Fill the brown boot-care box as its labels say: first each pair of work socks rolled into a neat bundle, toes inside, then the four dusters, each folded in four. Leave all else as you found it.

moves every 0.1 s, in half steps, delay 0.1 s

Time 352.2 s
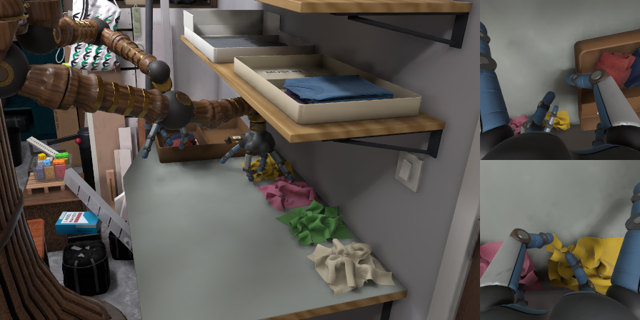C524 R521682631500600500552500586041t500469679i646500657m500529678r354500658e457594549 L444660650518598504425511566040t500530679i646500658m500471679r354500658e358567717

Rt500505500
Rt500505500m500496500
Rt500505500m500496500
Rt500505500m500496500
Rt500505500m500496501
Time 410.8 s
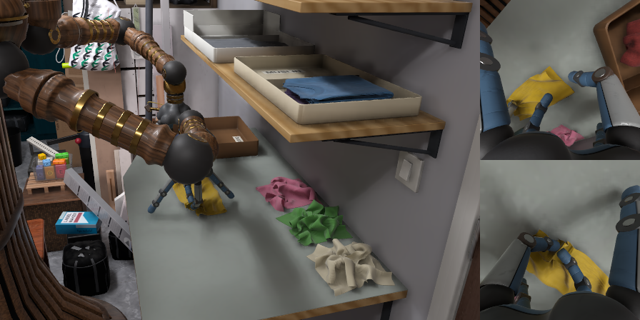C524 R467682572500600500461500592000t500486672i635500667m500504666r365500667e474595470 L448658630500600499455501589054t500536679i646500658m500463679r354500657e385565711

Rt500518491m500481489
Rt500520490i497500502m500479488r498500499
Rt500523488i495500503m500476485
Rt500524486i495500503m500475483
Rt500525485i497500501m500473481
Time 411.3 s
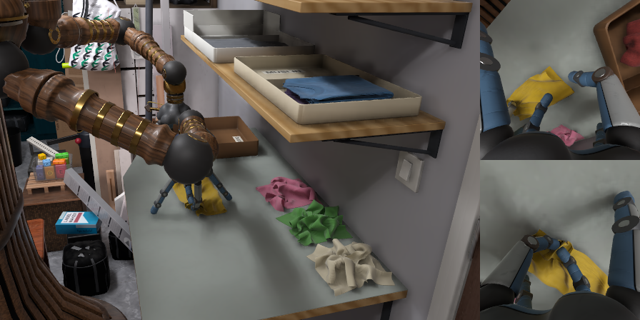C524 R467682572500600500461500592000t500486676i627500672m500504671r372500672e474595470 L448658630500600499455501589054t500536679i646500658m500463679r354500657e385565711

Rt500526483i499500501m500471479
Ri498500501
R498494498t500526482m500470477e504492501
R500480498i501500499m500470475
R500468498t500527481i500500499
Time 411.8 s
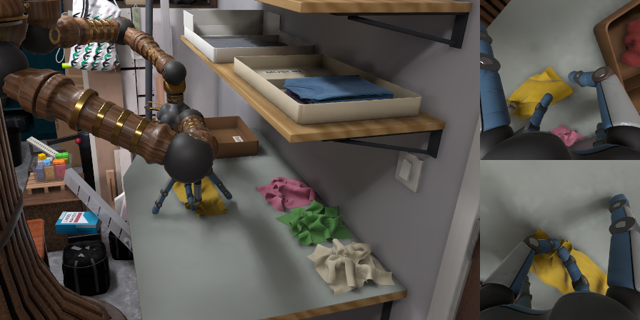C524 R467681573500600500461500592000t500486678i621500675m500505674r371500671e474594470 L448658630500600499455501589054t500536679i646500658m500463679r354500657e385565711

R498462498i499500500
R498458498500500498500i497500501
R500456500501500494500i495500502
R502458500501500494500
R504460501501500494500i496500502e510474503
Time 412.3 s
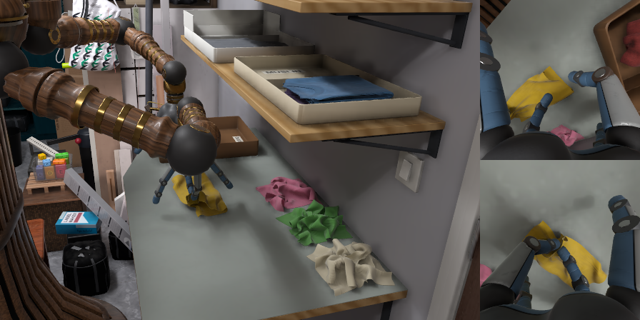C524 R467671573502600500461500592000t500486678i620500675m500505674r371500671e476589469 L448658630500600499455501589054t500536679i646500658m500463679r354500657e385565711

R506462503501500494500
R506468503501500496500
R502478500500500498500
hold
hold
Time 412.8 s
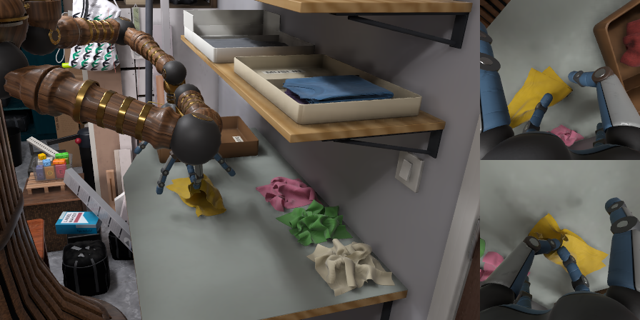C524 R469662574506600501461502592000t500486678i616500677m500505674r371500671e478584470 L448658630500600499455501589054t500536679i646500658m500463679r354500657e385566711

hold
hold
R492500497508502501500 L498500488
R486500496516506504500 L495504477
R485500494518510505500 L494506471e528504486
R482502495518510505500 L495506469e528506486
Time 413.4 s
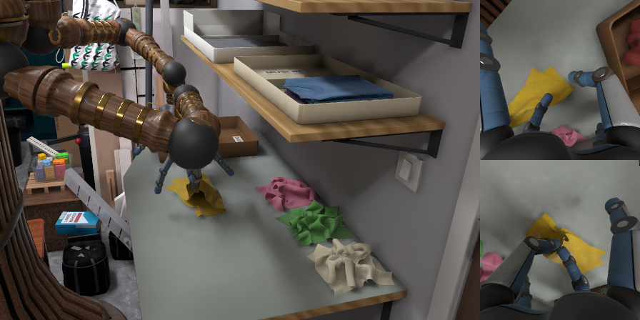C524 R468662574505600506463496593000t500486678i616500677m500505674r371500671e476586466 L448658628500600499455501589054t500536679i646500658m500463679r354500657e387567710

R481504495519510507500 L495508469
R481504493521510507500 L495510469
R479504493523512508500 L495510467
R479506493523512509500 L495512467
R479508491523512511500 L495514467
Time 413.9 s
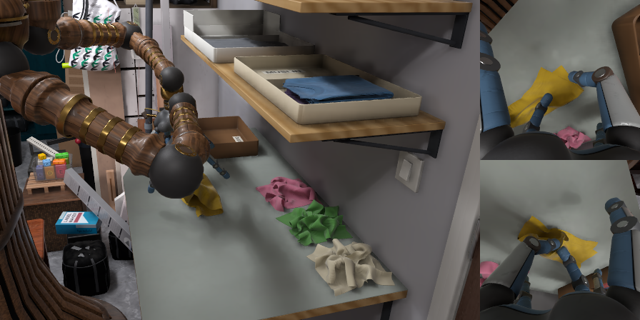C524 R462663573501597525474476594000t500486678i616500677m500505674r371500671e468597452 L447661620500600499455501589054t500536679i646500658m500463679r354500657e393570707

R479508491522512513500 L497516467
R479508493520514513500e453540452 L499518469
R481510493518514515500 L498518471
R483512493518512515500 L498520473
R485512494516512515500 L498520473
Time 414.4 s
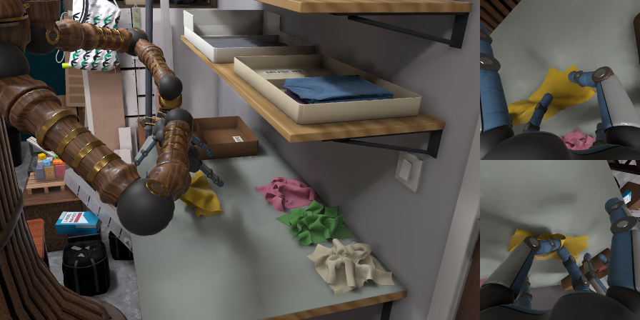C524 R457665572493590544490456589000t500486678i616500677m500505674r371500671e455609438 L446666612500600500455500589054t500536679i646500658m500463679r354500657e400575703

R485510494514512514500 L497520477
R485510494514510512500 L499520480
R486512496515510510500 L499518482
R488512496513508510500 L498516484
R492506497507504507500 Le511502492
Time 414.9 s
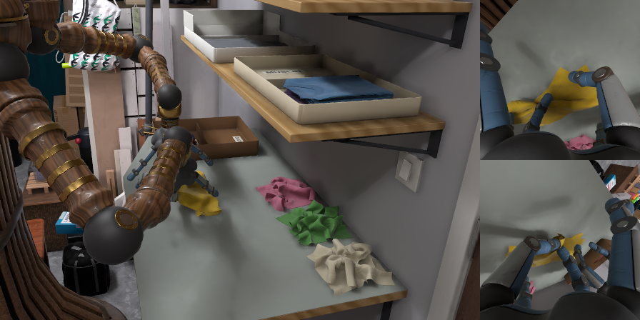C524 R453669571488581557506443582000t500486678i616500677m500505674r371500671e441619429 L446672605500600500455500589054t500536679i646500658m500463679r354500657e404581699

L498502498
hold
hold
hold
hold
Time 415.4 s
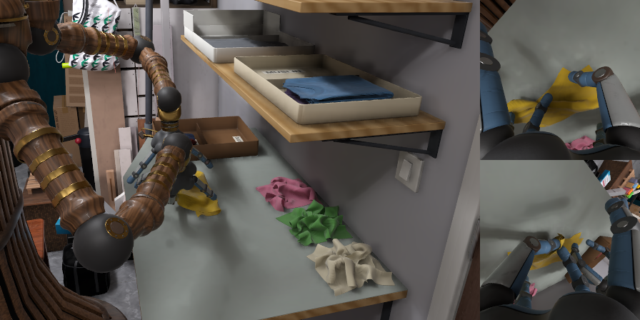C524 R452669571487579560509441580000t500486678i616500677m500505674r371500671e438621427 L446674604500600499455501589054t500536679i646500658m500463679r354500657e405581698

L500498500
hold
hold
hold
R499500496502502500500 L501502496500492500500
R501500494504504503500 L505508491500486500500
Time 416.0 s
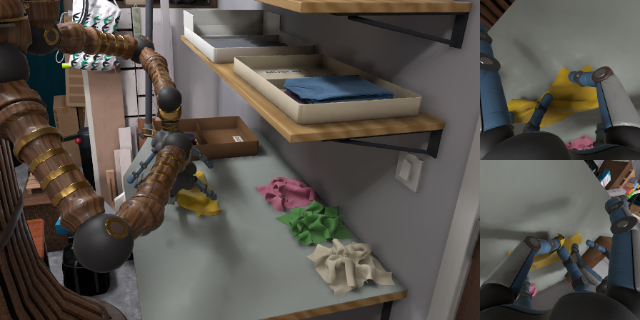C524 R452669571487579560510440580000t500486678i616500677m500505674r371500671e438620428 L447674604500600500454501589054t500536679i646500658m500463679r354500657e406581698

R501500494503506505500 L508510487502482500500
R501502492505506507500 L506512487500480500500
R503502490505504507500 L504514488500482500500
R501500492505504505500 L501516494500484500500
R501500494505506505500 L501518496500490498500
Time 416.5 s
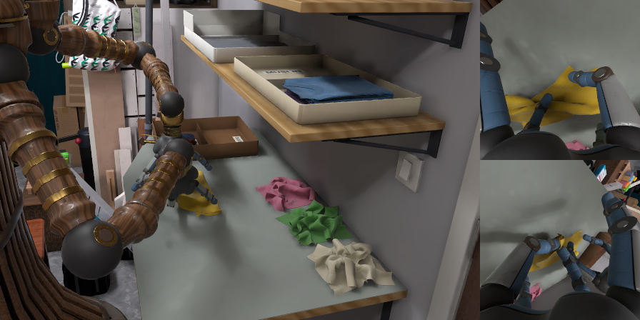C524 R453670569486575564516438577000t500486678i616500677m500505674r371500671e434622425 L448677601500600500439500580054t500536679i646500658m500463679r354500657e407586695

R501502494505506505500 L498518500
R501502494503504505500 L498516500
R501500494503504505500 L498514500
R501500496 L498508498
hold
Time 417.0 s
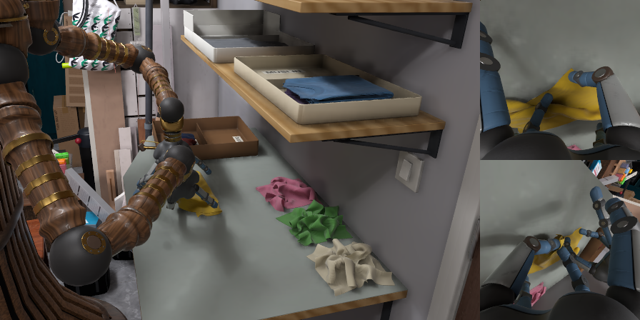C524 R454670568486572568523436573000t500486678i616500677m500505674r371500671e429624422 L449681601501600500437500578053t500536679i646500658m500464678r354500657e406590694

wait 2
Lt500501500
hold
Lm501499501
R498498502
Lm501498501
Lm501498502
hold
Lt500498500m501500501
L498504500t500495500m500504500
